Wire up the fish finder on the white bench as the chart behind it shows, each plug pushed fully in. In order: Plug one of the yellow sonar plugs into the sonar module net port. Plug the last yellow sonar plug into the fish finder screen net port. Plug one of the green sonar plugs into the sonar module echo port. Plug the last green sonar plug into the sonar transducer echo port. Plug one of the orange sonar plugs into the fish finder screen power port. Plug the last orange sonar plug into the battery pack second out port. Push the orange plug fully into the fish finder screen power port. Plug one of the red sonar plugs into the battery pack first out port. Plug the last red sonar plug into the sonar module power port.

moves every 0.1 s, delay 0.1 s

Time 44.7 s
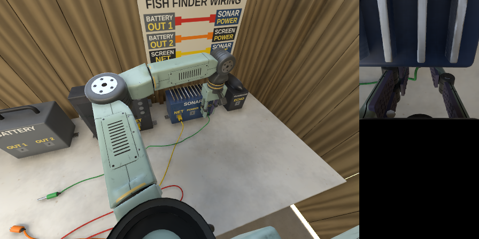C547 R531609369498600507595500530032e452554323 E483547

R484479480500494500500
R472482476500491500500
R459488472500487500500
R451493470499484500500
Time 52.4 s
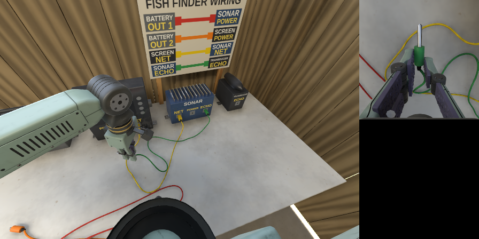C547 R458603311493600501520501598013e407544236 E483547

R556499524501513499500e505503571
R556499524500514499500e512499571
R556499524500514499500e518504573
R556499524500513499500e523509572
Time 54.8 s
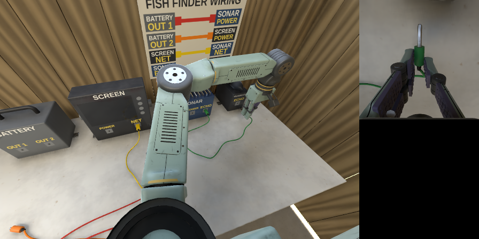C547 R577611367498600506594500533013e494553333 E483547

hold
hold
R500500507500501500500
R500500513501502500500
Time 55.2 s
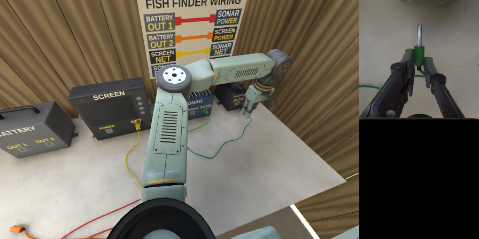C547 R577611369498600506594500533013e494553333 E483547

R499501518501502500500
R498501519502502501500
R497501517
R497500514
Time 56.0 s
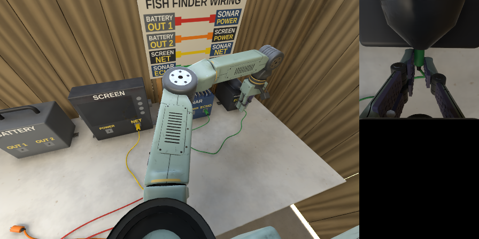C547 R575611380497600507595501530013e497555333 E483547

R494500517
R495500514
R497500508
R498500505
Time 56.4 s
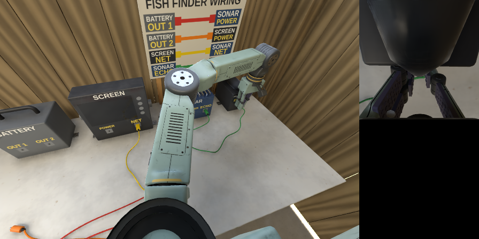C547 R574611383497600506595501530013e498555333 E483547

R499500503
R499500501
hold
hold
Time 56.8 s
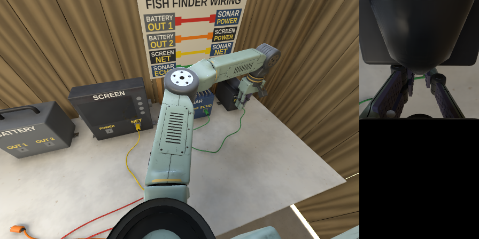C547 R574611383497600507595500530013e498555333 E483547

R499500501501500500518
hold
hold
hold
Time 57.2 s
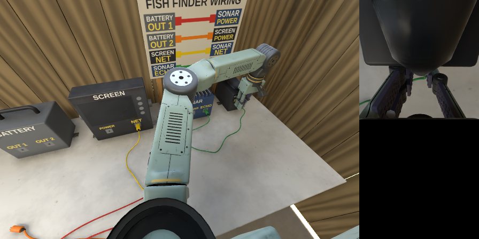C547 R574611383498600508595500530020e497555333 E483547

R500500500
hold
R500499500
R500496499
R501492496
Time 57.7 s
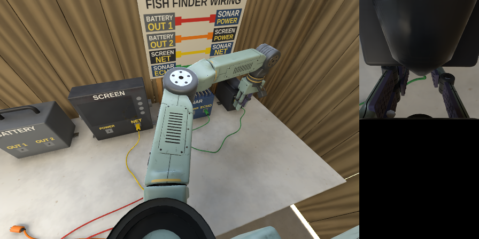C547 R574611383497600508595500530032e497555333 E483547

R503486491
R505482486
R507481476
R510484468
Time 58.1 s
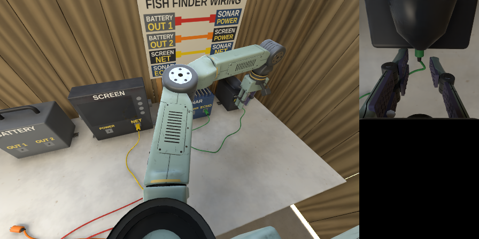C547 R575605379497600509595500530032e497551332 E483547

R511489464
R511495465
R508499473
R506500482
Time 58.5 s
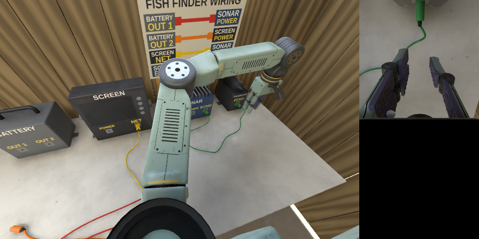C547 R580601365497600509595500530032e496547331 E483547

R503500491
hold
hold
hold
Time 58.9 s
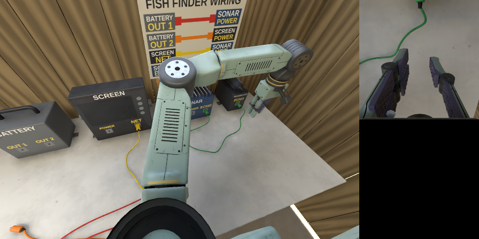C547 R581601361497600509595500530032e496547331 E483547

B499502500
B497505500
B493511500
B489517500
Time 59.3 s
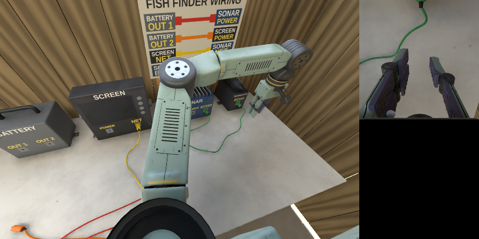C547 R581601361497600508595500530032e495547330 E483547

B485523500
B482528500
B480532500
B477536500
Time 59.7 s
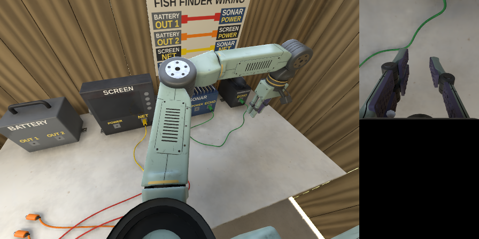C547 R581601361497600508595500530032e494547329 E483547

B475539500
B474542500
B473543500
B472544500
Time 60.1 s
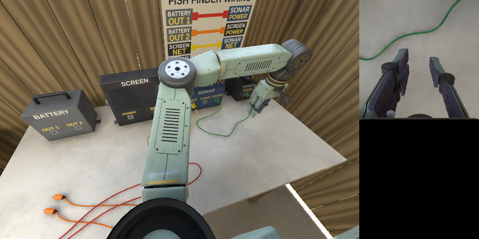C547 R581601361497600508595500530032e494547329 E483547

B472544500
B473543500
B474541500
B475539500
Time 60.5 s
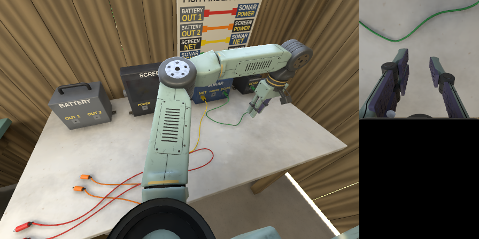C547 R581601361498600508595500530032e494547329 E483547

B477537500
B480532500
B482528500
B485522500
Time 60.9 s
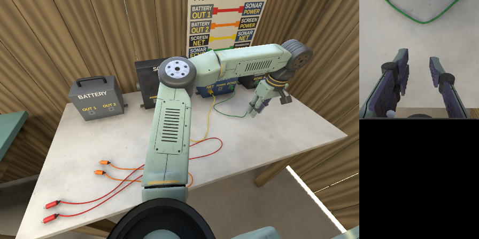C547 R581601361498600508595500530032e495547330 E483547

B489517500
B493511500
hold
hold
